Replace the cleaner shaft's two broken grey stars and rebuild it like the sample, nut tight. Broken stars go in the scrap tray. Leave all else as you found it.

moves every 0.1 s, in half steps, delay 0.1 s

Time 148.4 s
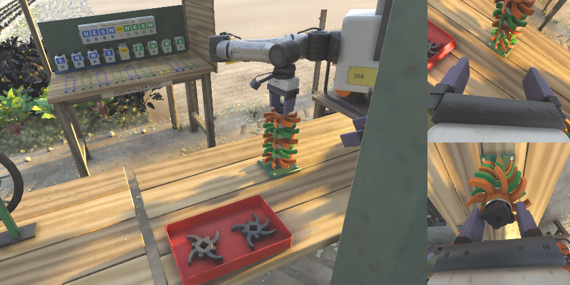C532 R548616483500600500440500580057e500580548 L589618440432550553561500579094e702591407

R500500500500384500500
R500500500500384500500
R500500500500384500500e502500498
R500500500500384500500
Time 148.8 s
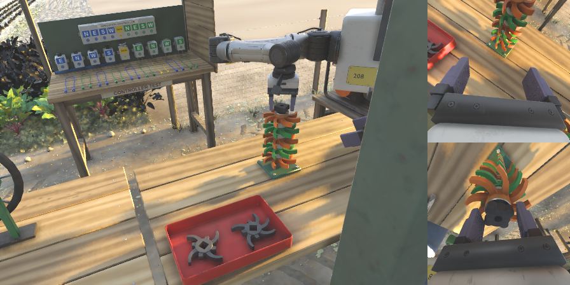C532 R548616483500600500400500508057e500581548 L589618440432550553561500579094e702591407

R500500500500384500500
R500500500500384500500
R500500498500384500500e498500502
R500500500500384500500
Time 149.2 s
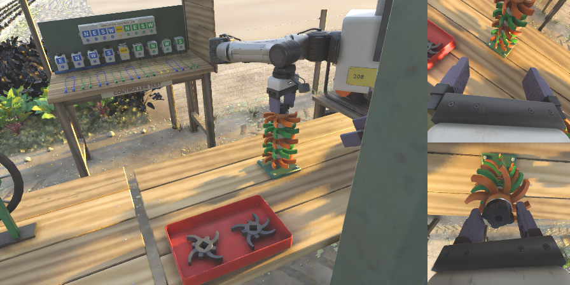C532 R548616483500600500427500431057e500582547 L589618440432550553561500579094e702591407

R498500500500384500500
R500502500500384500500
R500500500500384500500
R500500500502384500500e498498502
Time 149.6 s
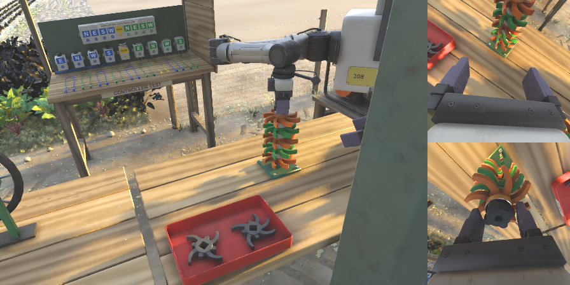C532 R548616482500600500502500400057e500582547 L589618440432550553561500579094e702591407

R500500500502384500500
R500498500500384500500
R500500500500382500500
R500500500500384500500
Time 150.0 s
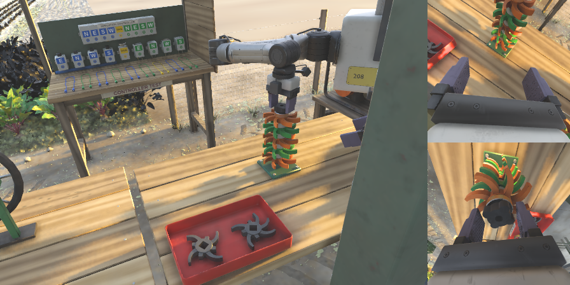C532 R548616482500600500576500435057e500583547 L589618440432550553561500579094e702591407

R500500500500384500500e500498502
R500500500500384500500
R500500500500384500500
R500500500500392500500
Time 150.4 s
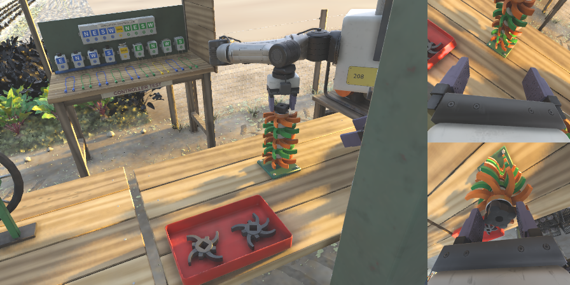C532 R548616482500600500599500513057e500583547 L589618440432550553561500579094e702591407

R500500500500430500500
hold
hold
hold
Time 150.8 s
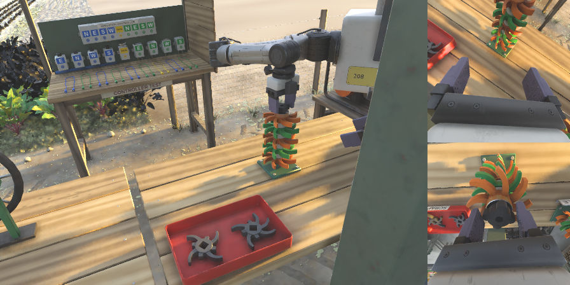C532 R548616482500600500586500551057e500584547 L589618440432550553561500579094e702591407

R500500500500500500500
R500500500500500500460
R500500500500504500460
R500500500500516500460
R500500500500552500500
R500500500500590500460e498494500
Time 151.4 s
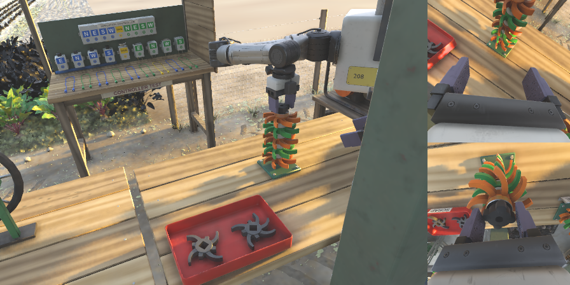C532 R548616483500600500593500537050e500585547 L589618440432550553561500579094e702591407

R498500498500612500490
R498500498500616500490
R498500498500618500490e500494502 Le500502500
R498500498500618500500
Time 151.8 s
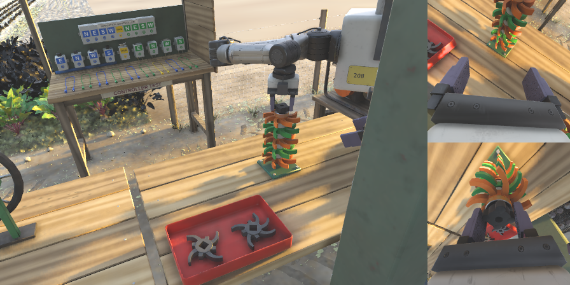C532 R548616483500600500595500468050e500584547 L589618441432550553561500579094e702591407

R498500498500616500500
R498500498500616500500
R498500498500616502500e500494500
R496500500500618502500
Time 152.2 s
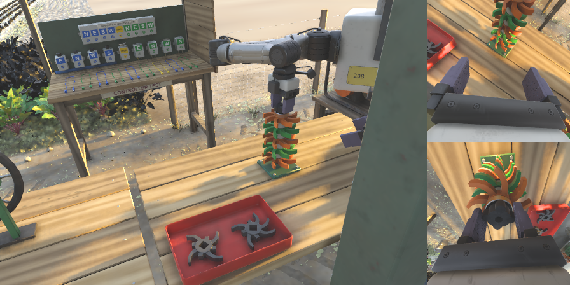C532 R548616482500600500539500408050e500583547 L589618440432550553561500579094e702591407

R496500500500616500500
R496500500500616500500e500492504
R496500500500616500500
R496500500500618500500
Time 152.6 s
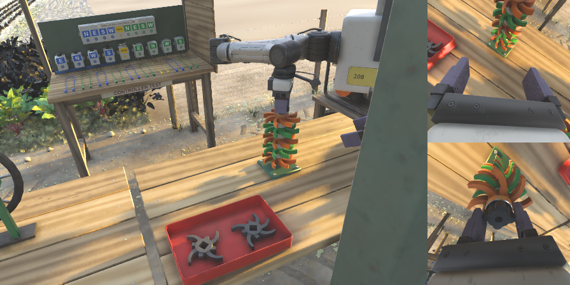C532 R548616482500600500458500409050e500582548 L589618440432550553561500579094e702591407

R496500500502616500500
R498500500502616500500
R498500502502618500500e502492498
R498500502500618500500
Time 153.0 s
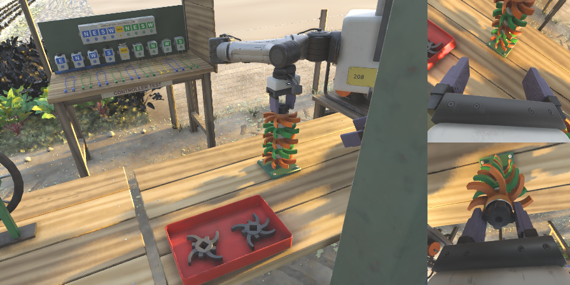C532 R548616482500600500404500471050e500582547 L589618440432550553561500579094e702591407

R498500502500616500500
R498500502500616500500
R498500502500616500500e502492500
R498500502500618500500
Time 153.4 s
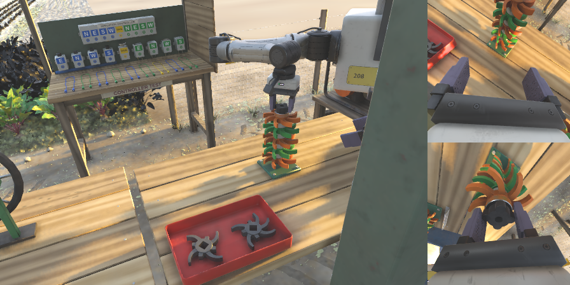C532 R548617482500600500414500551050e500581548 L589618440432550553561500579094e702591407

R500500502500618500500
R500500502500616500500
R500500500500616500500e500496500
R500500500500616500500
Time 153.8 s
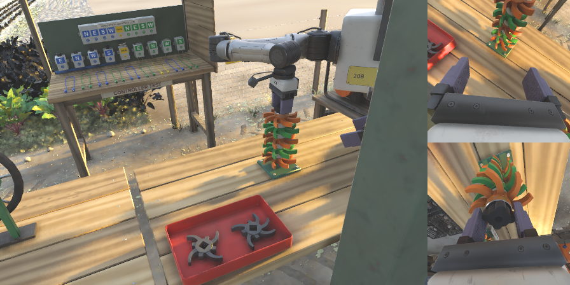C532 R548617482500600500481500598050e500580548 L589618440432550553561500579094e702591407

R500500500500616500500
R500500500500610500500e498494504
R500500500500570500500
R500500500500528500500
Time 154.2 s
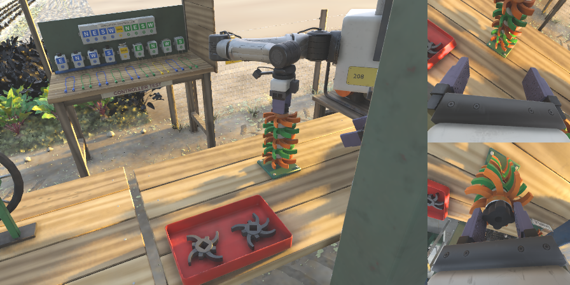C532 R548617483500600500556500583050e500579548 L589618440432550553561500579094e702591407

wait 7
R500502500500500500510
R500502500500500500507
hold
hold
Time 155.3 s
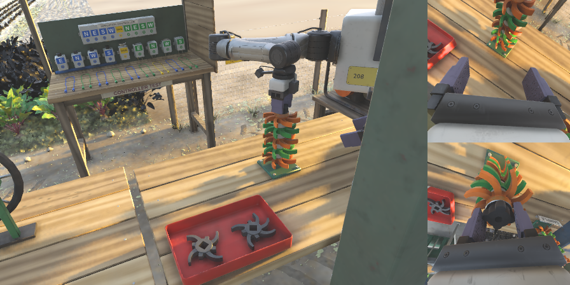C532 R548617483500600500560500580052e500578548 L589618440432550553561500579094e702591407

hold
hold
R500500500500474500500
R500500500500428500500
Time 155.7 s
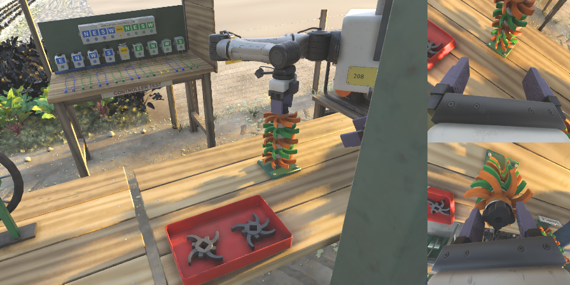C532 R548617483500600500560500580057e500579548 L589618440432550553561500579094e702591407

R500500500500394500500
R500500500500382500500e500502500
R500500500500380500500
R500498498500380498500
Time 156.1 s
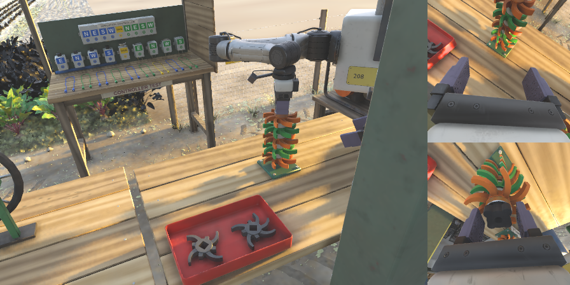C532 R548617483500600500500500600057e500580548 L589618440432550553561500579094e702591407

R500500500500380498500e500500502
R500500500500380500500
R500500500500380500500
R500500500500380500500
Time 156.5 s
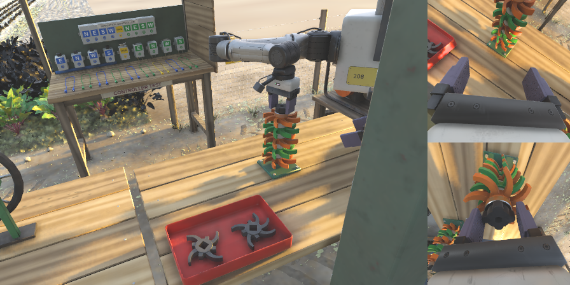C532 R548617483500600500424500565057e500580548 L589618440432550553561500579094e702591407

R500500500500380500500
R500500500500380500500e498502502
R500500500500380500500
R500500500500380500500
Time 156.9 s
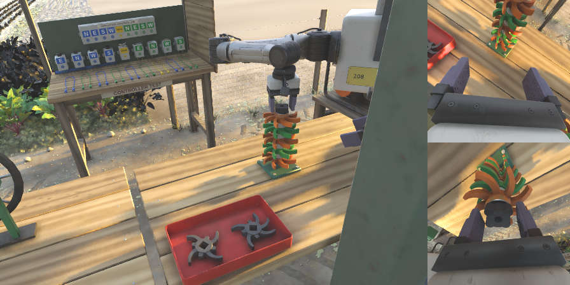C532 R548617482500600500404500474057e500581547 L589618440432550553561500579094e702591407

R500500500500380500500
R500500500500380500500e498500504
R500500500500380500500
R500500500500380500500
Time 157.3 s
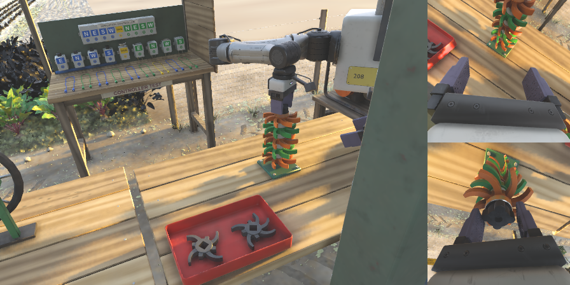C532 R548617482500600500448500415057e500582547 L589618440432550553561500579094e702591407

R500500500502380500500
R500500500500380500500e502500498
R500500500500380500500
R500500500500380500500
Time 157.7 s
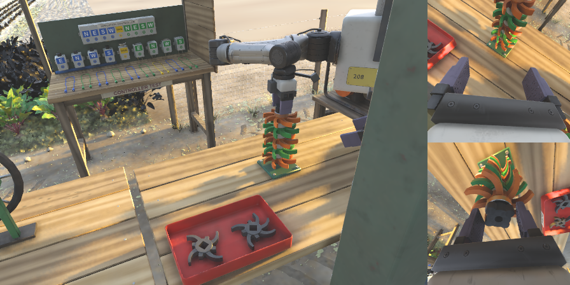C532 R548617482500600500531500405057e500583547 L589618440432550553561500579094e702591407

R500502500502380500500
R500500500500380500500e502502500
R500500500500406500500
R500498500500452500500
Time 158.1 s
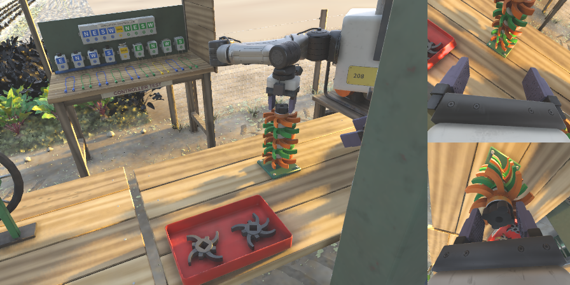C532 R548617482500600500592500462057e500584547 L589618440432550553561500579094e702591407

R500500500
hold
hold
R500500500500500500460
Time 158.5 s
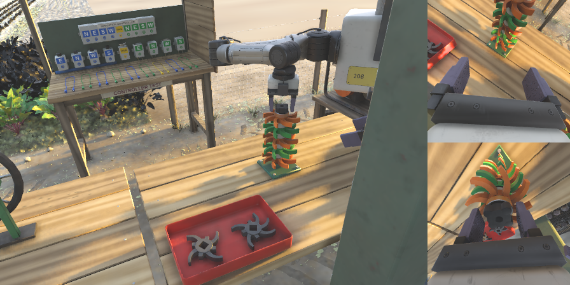C532 R548617482500600500598500482057e500584547 L589618440432550553561500579094e702591407

R500500500500500500460
R500500500500500500460
R500500500500500500460
R500500500500500500460
R498500500500502500490
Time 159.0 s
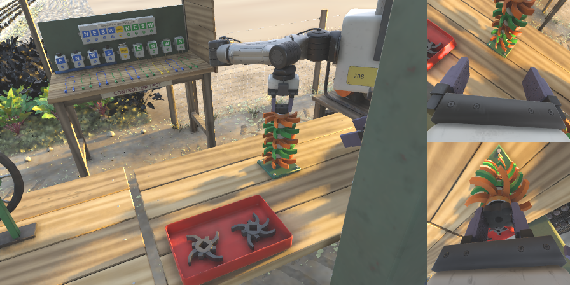C532 R548617482500600500598500482041e500584547 L589618440432550553561500579094e702591407

R498500500500524500490
R498500500500564500490
R498500500500594500500
R498500500500606500500e500492502 Le500500500
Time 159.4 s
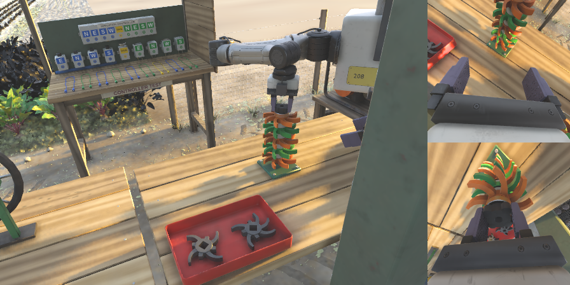C532 R548617482500600500593500463041e500584547 L589618440432550553561500579094e702591407

R498500500500608500500
R498500500500608500500
R498500500500608500500
R498500500500608500500e500494502
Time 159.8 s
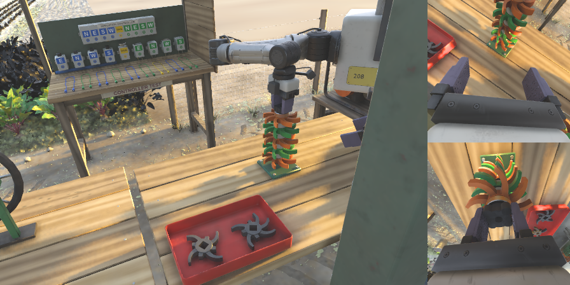C532 R548617482500600500533500405041e500583547 L589618440432550553561500579094e702591407

R498500500500608500500
R498500500500608500500
R498500500500608500500
R498500500500608500500e500494502
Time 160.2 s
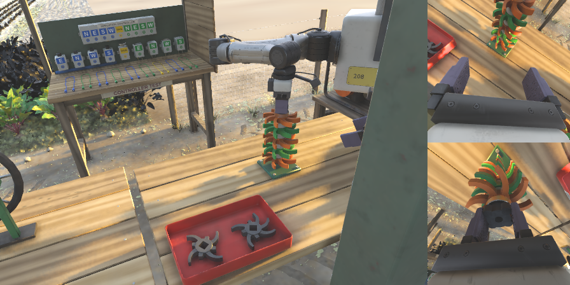C532 R548617482500600500466500406041e500582547 L589618440432550553561500579094e702591407

R498500500500606500500
R498500500500608500500
R498500500500598500500
R498500500500580500500
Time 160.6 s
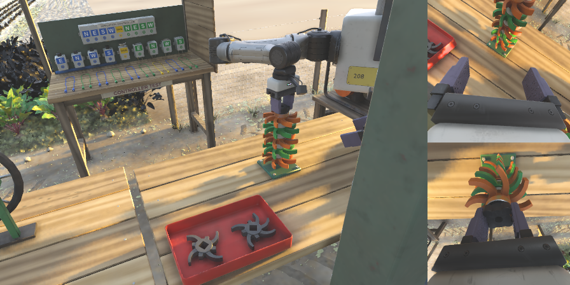C532 R548617482500600500410500456041e500581548 L589618440432550553561500579094e702591407

R498500500500558500500e500494502
R498500500500538500500
R498500500500528500500
R498500500500524500500
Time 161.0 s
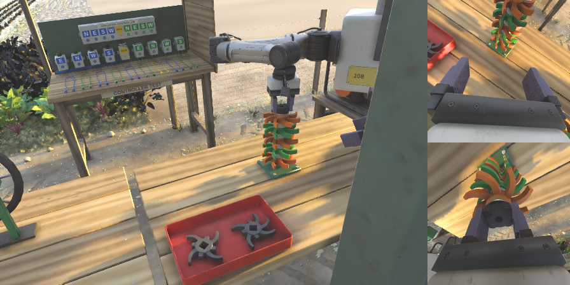C532 R548617482500600500400500496041e500581548 L589618440432550553561500579094e702591407

R498500500500522500500
R498500500500522500500
R500500500500494500500
hold
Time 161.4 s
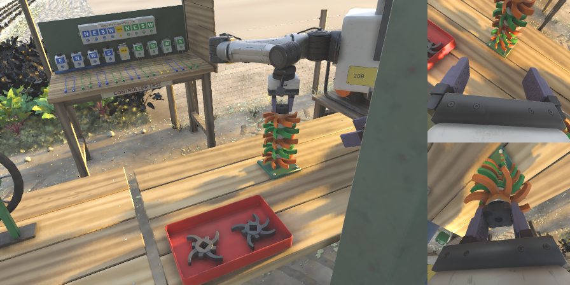C532 R548617482500600500400500510041e500581548 L589618440432550553561500579094e702591407

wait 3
R500500500500494500540
R500496500500496500540
R500486500500496500540
R502470500500496500540
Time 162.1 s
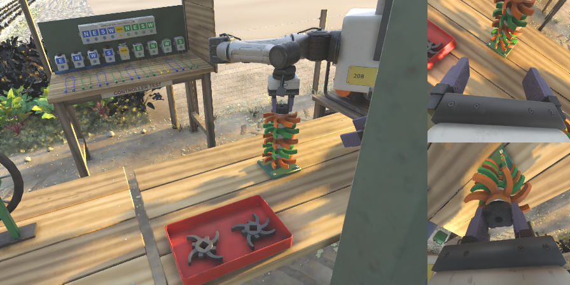C532 R548617482500600500400500506041e500581548 L589618440432550553561500579094e702591407

R506438499500496500540
R515426494500498500540 L500500500
R544428483500500500535
R573438473e516454419
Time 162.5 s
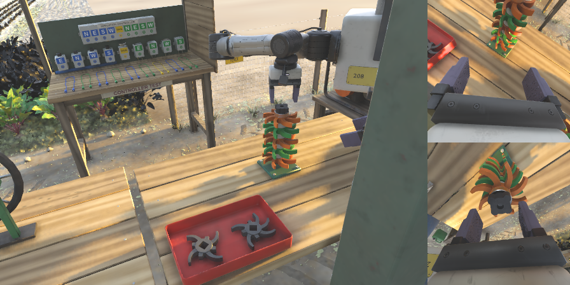C532 R550605482500600500400500504073e501575542 L589618441432550553561500579094e702591407

R587444467
R585448468
R566460476
R542476485
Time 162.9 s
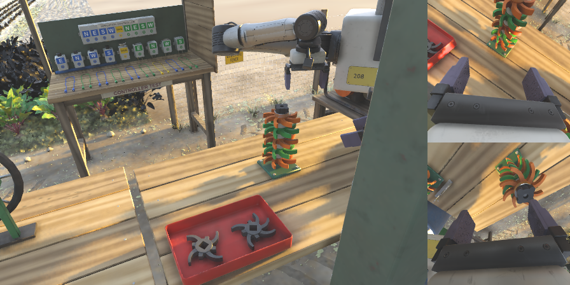C532 R566594476500600500400500504094e505567527 L589618440432550553561500579094e702591407

R519490494
R506498499
hold
R500500500
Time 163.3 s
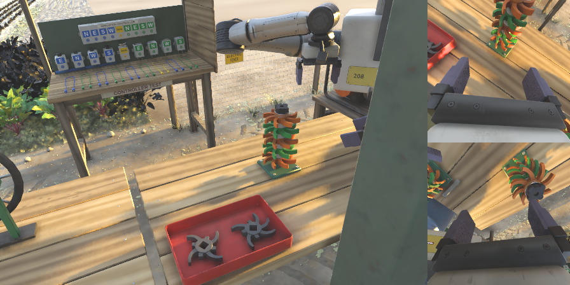C532 R571591474500600500400500504094e508565521 L589618441432550553561500579094e702591407

hold
hold
hold
hold
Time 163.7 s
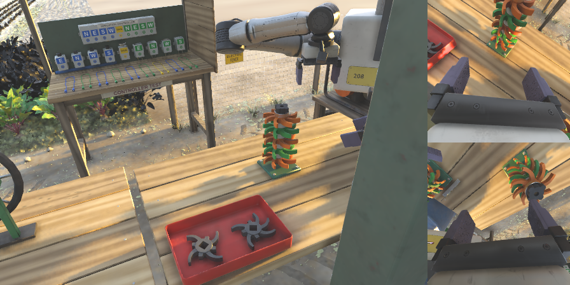C532 R571591474500600500400500504094e508565521 L589618440432550553561500579094e702591407

hold
hold
hold
hold
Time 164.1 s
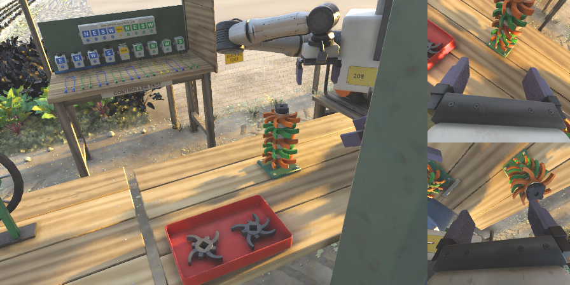C532 R571591474500600500400500504094e508565521 L589618440432550553561500579094e702591407

done
